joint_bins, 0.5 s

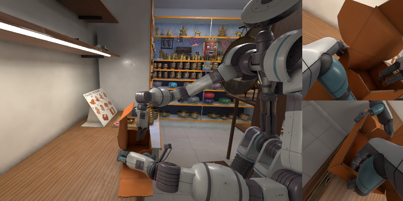R joints 59 31 -59 91 67 -73 -49, 675 -53 890, 18 -21 -96, -4 97 -22, 22, tips 21 38 151, 30 80 153, 6 80 152. L joints 16 20 -3 93 83 -48 7, 668 145 891, 7 -93 -37, -100 -4 -8, 119, tips 18 22 146, 30 -146 142, 7 -140 149. Torso joints 554. Base. Camera 601 792 1316, 1 -98 -22, -100 -2 3

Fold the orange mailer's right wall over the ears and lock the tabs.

124 130 133 124 137 134 118 12 129 129 127 128 127 128 128 128 128 128 128 128 128 128 128 128 255 128 130 128 128 127 127 127 127 128 128 128 128 128
